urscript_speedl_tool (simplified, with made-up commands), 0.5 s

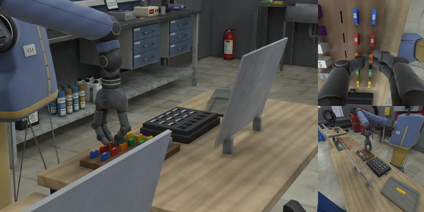R -146 575 1620, 1 100 1, -86 0 50, 5, tips 0 -14 176, 15 13 178, -15 13 178. Base. Camera 624, 0 27 96, 100 -1 0

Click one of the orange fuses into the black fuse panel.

speedl(in_tool([-0.059, -0.010, -0.121, 0.00, 0.00, 0.00]), a=5)
rq_move(255)
set_thumb([0.000, 0.000, 0.000])
set_index([0.000, 0.000, 0.000])
set_middle([0.000, -0.002, 0.000])
set_base([0.000, 0.000, 0.002])
